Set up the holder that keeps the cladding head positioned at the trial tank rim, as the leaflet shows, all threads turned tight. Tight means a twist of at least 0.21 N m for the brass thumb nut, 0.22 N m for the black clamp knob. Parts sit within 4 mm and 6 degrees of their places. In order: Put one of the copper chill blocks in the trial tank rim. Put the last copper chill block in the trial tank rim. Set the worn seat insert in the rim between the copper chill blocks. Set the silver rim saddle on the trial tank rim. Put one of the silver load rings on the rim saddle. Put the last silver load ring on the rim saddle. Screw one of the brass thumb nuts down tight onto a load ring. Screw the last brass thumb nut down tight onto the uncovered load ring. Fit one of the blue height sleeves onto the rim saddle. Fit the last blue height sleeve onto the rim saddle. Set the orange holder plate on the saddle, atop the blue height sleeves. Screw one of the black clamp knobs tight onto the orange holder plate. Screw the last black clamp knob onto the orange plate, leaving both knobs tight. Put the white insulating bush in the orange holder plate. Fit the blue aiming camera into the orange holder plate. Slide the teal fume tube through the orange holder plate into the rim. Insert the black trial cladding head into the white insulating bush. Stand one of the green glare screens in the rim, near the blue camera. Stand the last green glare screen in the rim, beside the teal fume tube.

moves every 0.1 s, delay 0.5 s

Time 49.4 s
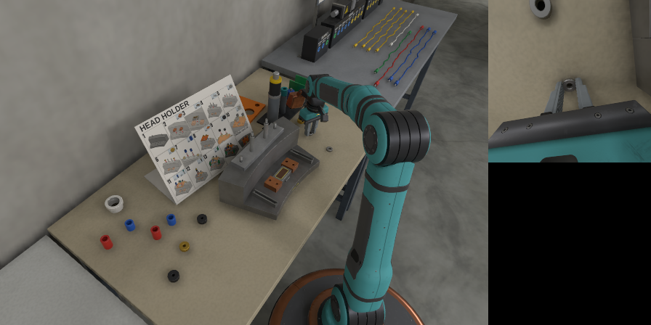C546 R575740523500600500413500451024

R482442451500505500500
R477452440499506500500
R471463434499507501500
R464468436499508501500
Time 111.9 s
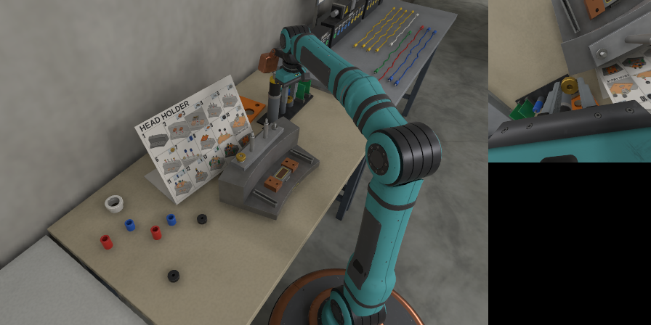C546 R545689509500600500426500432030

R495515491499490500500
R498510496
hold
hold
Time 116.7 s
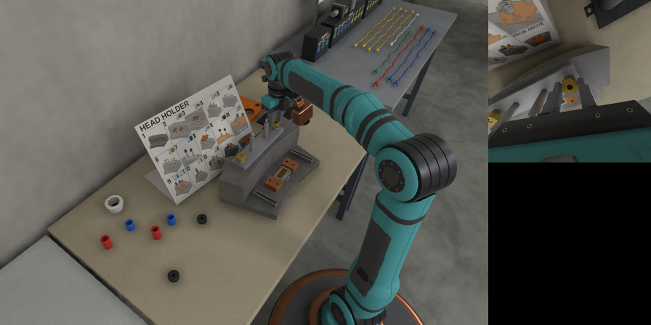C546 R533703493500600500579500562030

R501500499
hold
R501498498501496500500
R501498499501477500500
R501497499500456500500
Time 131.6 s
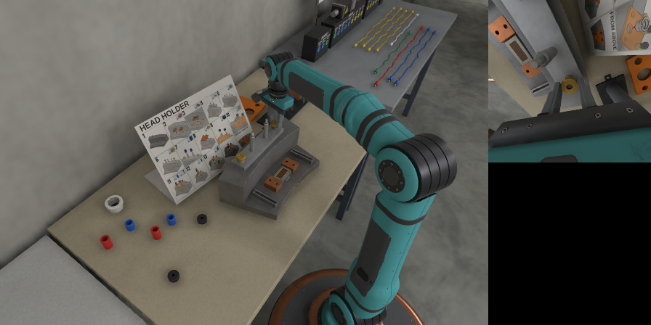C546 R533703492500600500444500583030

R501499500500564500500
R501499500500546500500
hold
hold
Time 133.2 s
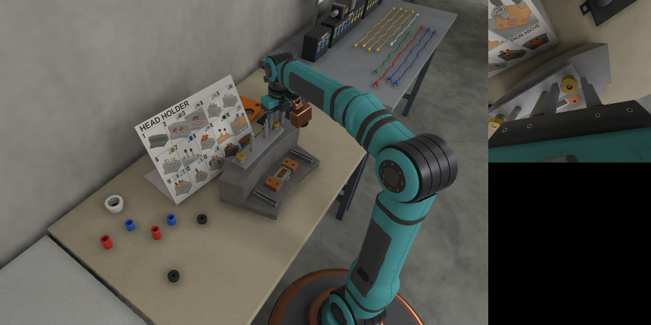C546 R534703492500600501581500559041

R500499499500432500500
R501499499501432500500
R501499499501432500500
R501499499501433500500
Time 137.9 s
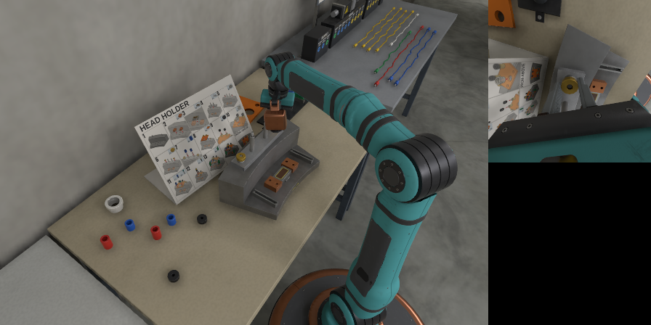C546 R534703493500600500595501469030

R501499499500568501500
R501499500500569501500
R501499500500569501500
R501499500500568501500
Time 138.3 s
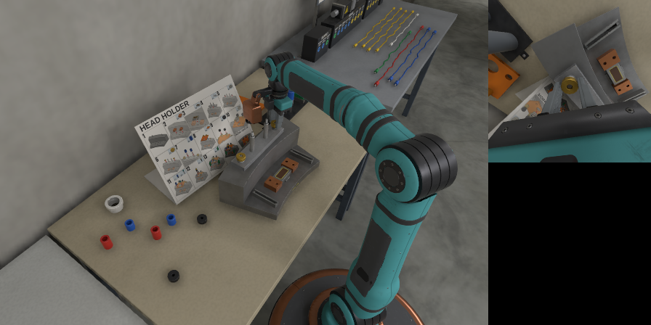C546 R534703492500600501542501409030

R501499500500568500500
R501499500500568500500
R501499500500569500500
R501499500500569501500
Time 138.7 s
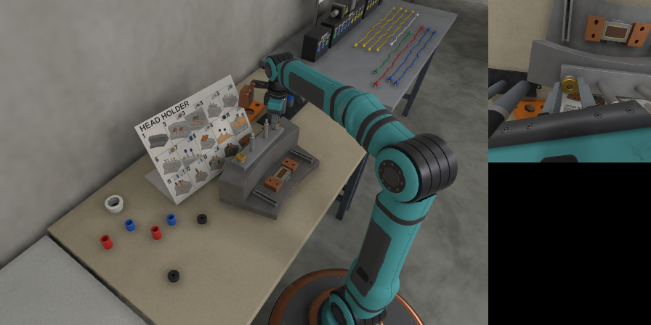C546 R534703492500600500462500407030

R501499500500568501500
R501499500500568501500
R501499500500568500500
R501499500500569500500
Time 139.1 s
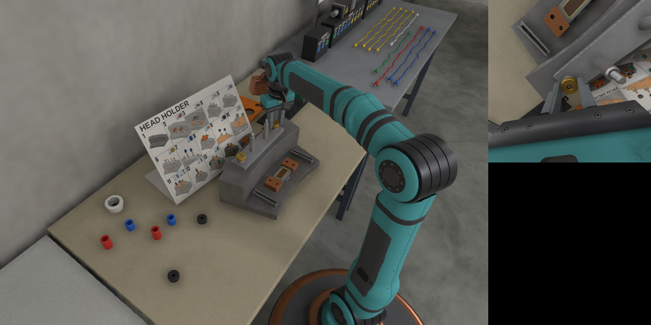C546 R534703492500600500407500465030

R501499500500569500500
R502499500500568500500
R502499500500568500500
R502499500500568500500
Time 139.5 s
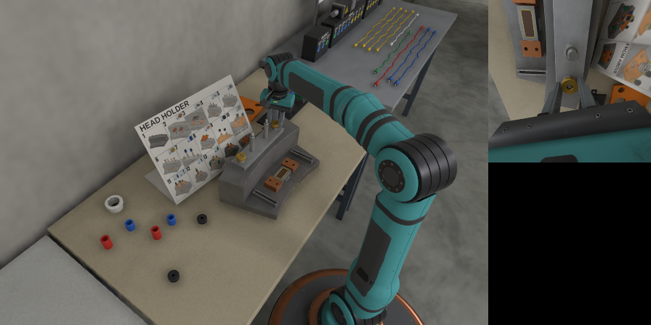C546 R533703492500600500410500544030

R502499500500569500500
R502499500500569500500
R502499499500565500500
R502499499500545500500
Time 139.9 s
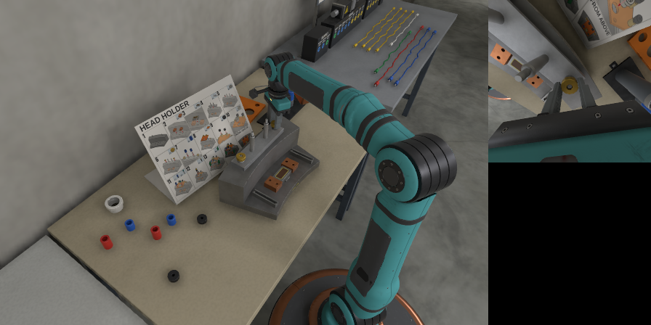C546 R533703492500600500472500596030

R502499499500523500500
hold
hold
hold
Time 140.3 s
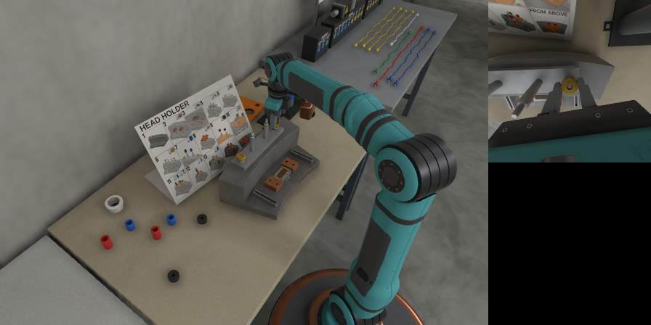C546 R533703493500600500551500586030

R502499499500500500511
hold
R501499499
hold
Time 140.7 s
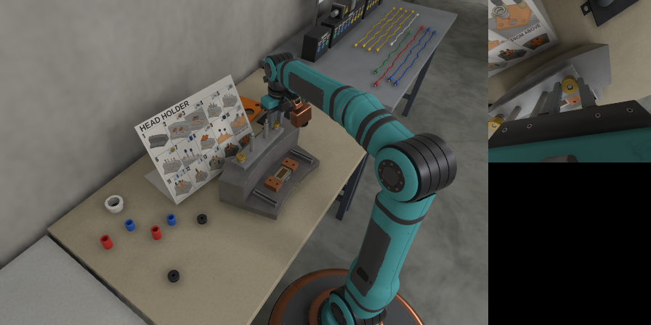C546 R533703493500600500581500559030

R500499500500496500500
R500499499500477500500
R500499499500456500500
R500499499500440500500
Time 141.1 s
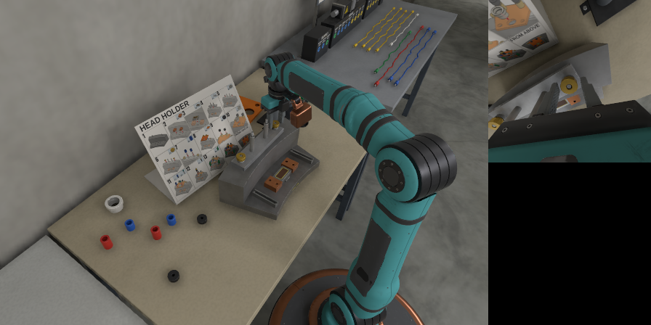C546 R534703492500600500581500559041

R501499499500434500500
R501499499501433500500
R501499499501432500500
R500498499501432500500
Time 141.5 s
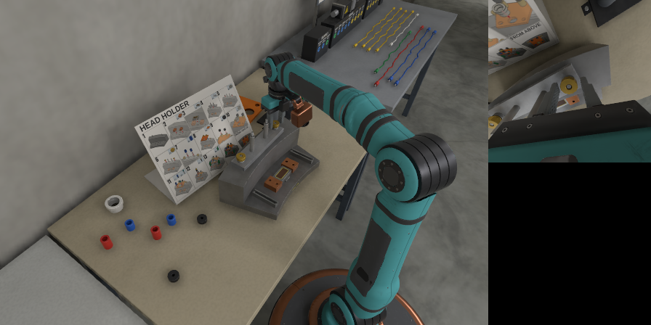C546 R534703493500600500576500565041

R500498499500432500500
R500499499500433500500
R501499499500433500500
R501499499501433500500
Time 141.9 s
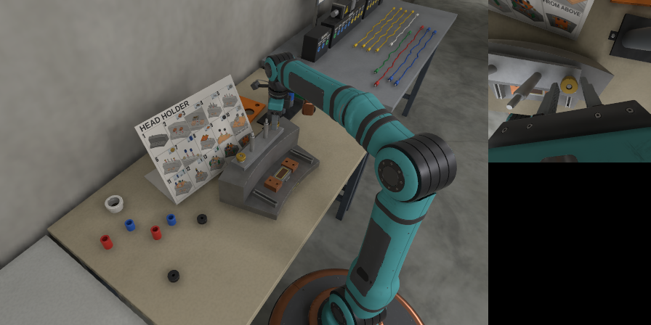C546 R534704493500600500512500599041

R501499499501433500500
R500499499501433500500
R500499500500432500500
R500498500500432500500
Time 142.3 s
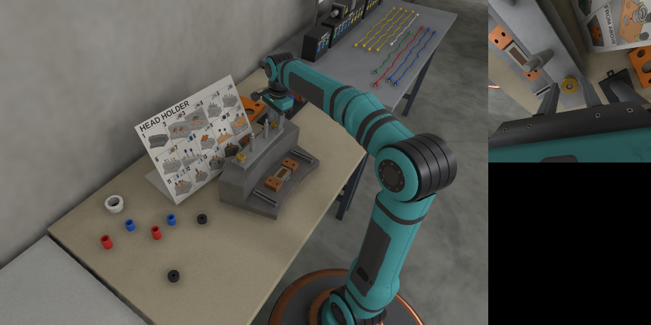C546 R534703492500600500436500577041

R501498500500432500500
R501499499500433501500
R501499499500433500500
R501499499500433500500
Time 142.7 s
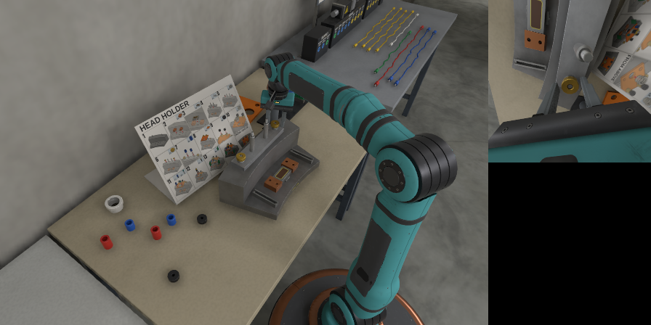C546 R534704492500600500400500507041

R500499499500433500500
R500499499500433500500
R500499499500432500500
R501498499500432500500
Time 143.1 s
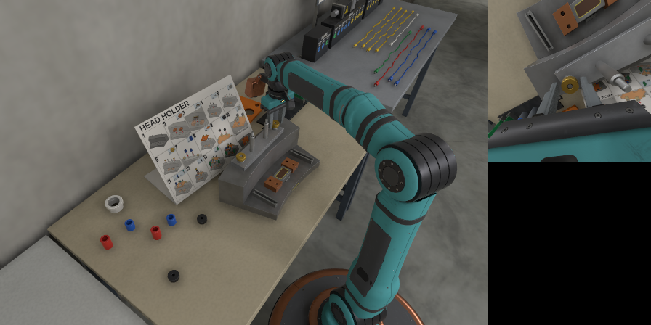C546 R534703493500600500427500432041

R501498499500432500500
R501499500500433500500
R500499500500433499500
R500499499500433499500
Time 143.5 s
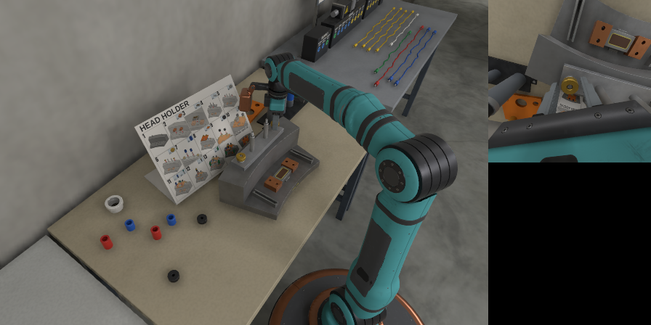C546 R534704492500600501498501400041

R500499499500440499500
R501499499500451500500
R501499499500468500500
R500499499500484500460
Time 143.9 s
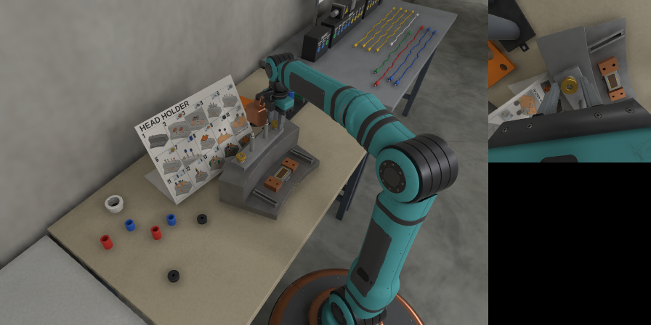C546 R534703492499600501572501430041

hold
hold
hold
hold
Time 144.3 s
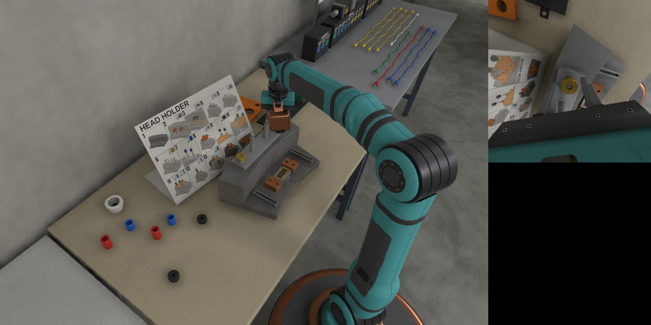C546 R534703493500600500600500496041

R501499499500516499500
R501499499500538500500
R501499499500557500500
R501499499500565500500
R501499499499567500500
